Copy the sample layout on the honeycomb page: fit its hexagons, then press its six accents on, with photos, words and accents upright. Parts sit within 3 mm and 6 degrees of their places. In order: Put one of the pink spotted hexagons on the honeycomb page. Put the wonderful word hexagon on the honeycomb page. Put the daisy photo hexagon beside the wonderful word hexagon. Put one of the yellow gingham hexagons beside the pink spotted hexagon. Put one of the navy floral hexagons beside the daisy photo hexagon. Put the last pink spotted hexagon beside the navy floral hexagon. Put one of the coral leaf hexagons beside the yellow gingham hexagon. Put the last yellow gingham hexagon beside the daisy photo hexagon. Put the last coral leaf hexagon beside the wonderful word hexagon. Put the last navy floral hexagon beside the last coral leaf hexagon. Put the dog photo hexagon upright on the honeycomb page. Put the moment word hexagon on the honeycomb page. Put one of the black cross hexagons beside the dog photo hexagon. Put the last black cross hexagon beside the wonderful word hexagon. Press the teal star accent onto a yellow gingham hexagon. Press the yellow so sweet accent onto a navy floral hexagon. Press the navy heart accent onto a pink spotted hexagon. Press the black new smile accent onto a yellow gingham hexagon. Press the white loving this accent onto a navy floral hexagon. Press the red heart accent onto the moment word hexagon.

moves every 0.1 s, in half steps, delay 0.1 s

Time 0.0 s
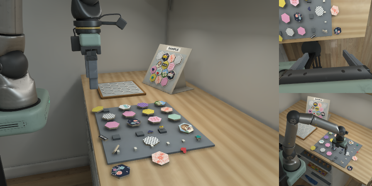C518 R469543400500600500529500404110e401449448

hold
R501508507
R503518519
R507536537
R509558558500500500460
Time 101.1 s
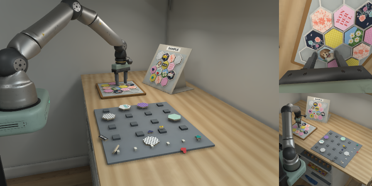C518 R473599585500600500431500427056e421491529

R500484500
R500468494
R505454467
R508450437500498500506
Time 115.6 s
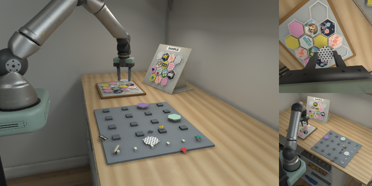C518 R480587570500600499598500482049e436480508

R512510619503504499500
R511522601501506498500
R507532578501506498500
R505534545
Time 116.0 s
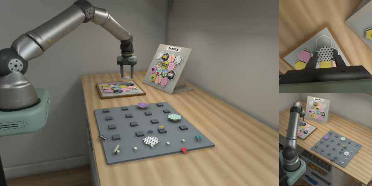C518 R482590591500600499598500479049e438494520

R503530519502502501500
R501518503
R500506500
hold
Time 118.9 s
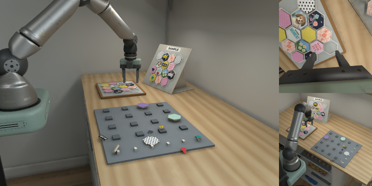C518 R490587548500600500600500491062e440475494

R519498383500490500500
R519500383499490502500
R519500383499490502500
R517500382498490499500
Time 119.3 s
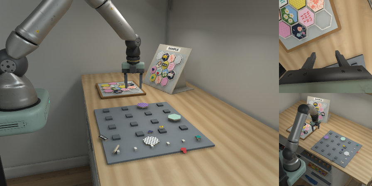C518 R494587525500600500600500498062e440471483

R519498383498490499500
R519500383500490500500
R520500381500490500500
R517500384500488500500
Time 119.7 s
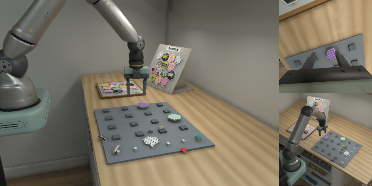C518 R499587498500600500600500506062e440467469

R518500385500488500500
R519500383500490500500
R520500381498492499500
R519500383498490499500
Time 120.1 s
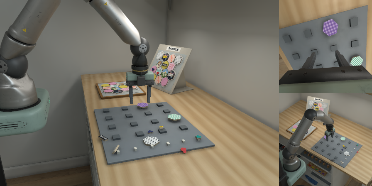C518 R503587472500600501599500515062e439466455

R519500383499490502500
R519500383499490502500
R521502383500490500500
R519504383500490500500
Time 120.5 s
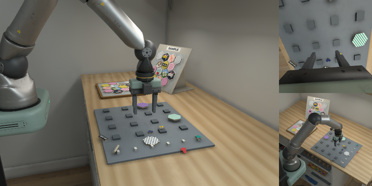C518 R507587446500600500597500523062e440468442

R517508388498490499500
R515516405498490499500
R512524427500490500500
R507528455500492500500
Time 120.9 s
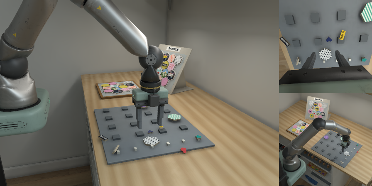C518 R511590423499600500595501531062e441473430

R504526480
R502516494499498497500
hold
R499500502500500500500
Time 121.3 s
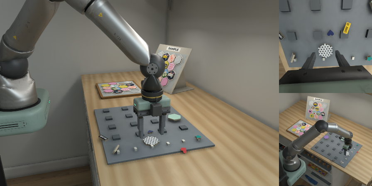C518 R512594418500600500594500534062e443477426

hold
R500502500
R500510500
R500520500
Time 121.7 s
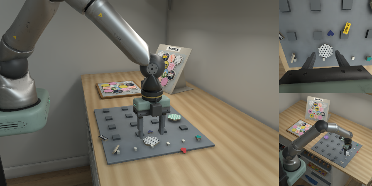C518 R512595418500600500594500534062e443478426

R501522503
R499518502
R500514500
R501508498
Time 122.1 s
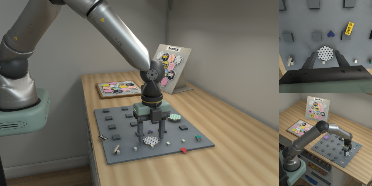C518 R512599419500600500594500534062e445479426

hold
R500500500
R500500500500500500489
hold
hold
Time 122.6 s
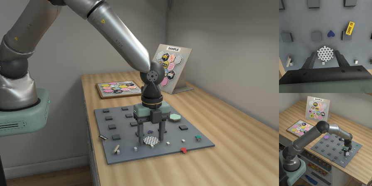C518 R512600419500600500594500534061e445480425

hold
R500500500500500500491
hold
hold
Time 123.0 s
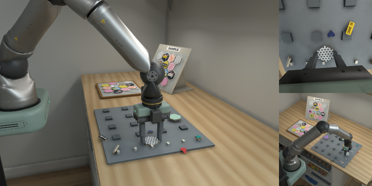C518 R512600418500600500594500534049e445480425

hold
hold
R500500500500500500504
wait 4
R499484502
R499464508
R495450533500498500500
R493448566500494500500
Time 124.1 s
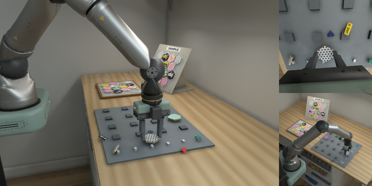C518 R512596419500600500594500534049e444478426

R490460595500490500500
R486478611499490502500
R485492617499490502500
R486498620500488500500
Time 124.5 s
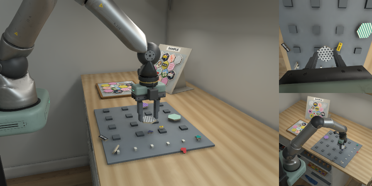C518 R509587438500600500592500539049e440470436

R487500618502488501500
R485502619502490501500
R485500619500490500500
R485500619500488500500
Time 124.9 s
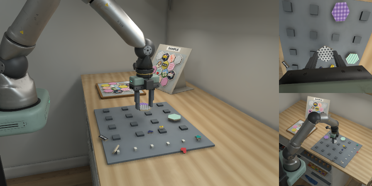C518 R506587465500600500588500547049e441468447

R487500618500488500500
R487500618502490501500
R485500619502490501500
R486500620501488498500
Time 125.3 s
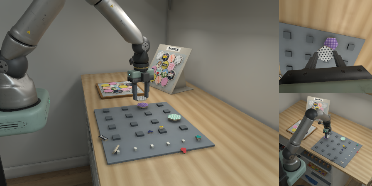C518 R503587492500600500584500555049e443469459

R486500620501488498500
R487500618500490500500
R485500617500490500500
R485500619500488500500
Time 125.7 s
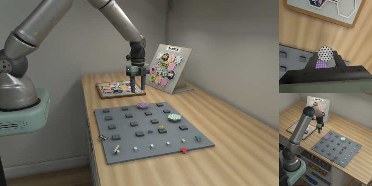C518 R499587522500600500578500562049e446474476

R485506617502488501500
R488512611503490499500
R490522595501490498500
R491532572500490500500
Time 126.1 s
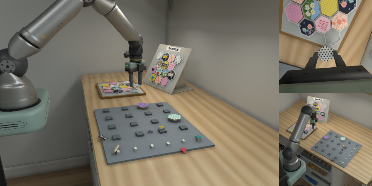C518 R496588545500600500573500568049e448479486

R497534540500492500500
R498528514501494498500
R499514504
hold
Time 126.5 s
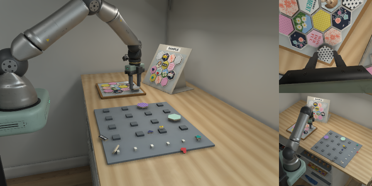C518 R495595555500600500569500573049e450486494

R500500500
hold
R501502498
R501506498
R500512500
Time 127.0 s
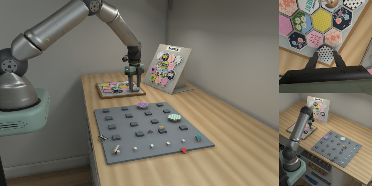C518 R495596555501600500569499573049e451487494

R500512500
R500510500
R500506500
R500504500
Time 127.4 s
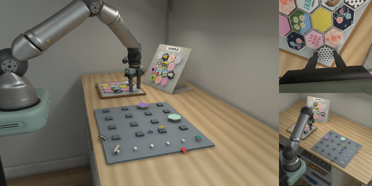C518 R495598555500600500569500573049e451488495

hold
hold
R500502500500500500510
R500502500500500500507
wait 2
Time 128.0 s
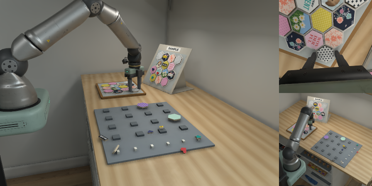C518 R495599555500600500569500573058e451488495

hold
hold
R501482498
R504464491
R515452463500508500500
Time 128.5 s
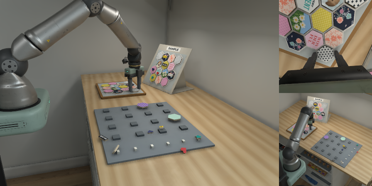C518 R495597555500600500569500573056e451487494

R529452432499516502477
R540464406499522502500
R545484393500524500500
R547496388500526500500
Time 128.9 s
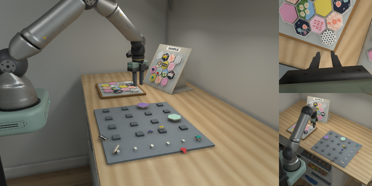C518 R501588541500600500576500565033e449480485

R548498386500528500500
R547500388500528500500
R549500388500526500500
R550500386500526500500
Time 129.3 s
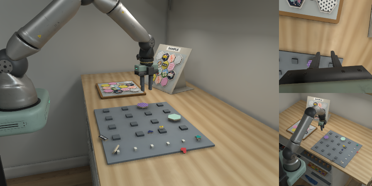C518 R511587516500600500588499548033e450477472

R548500386500526500500
R547500388500528500500
R547500388499528502500
R549500388498526499500
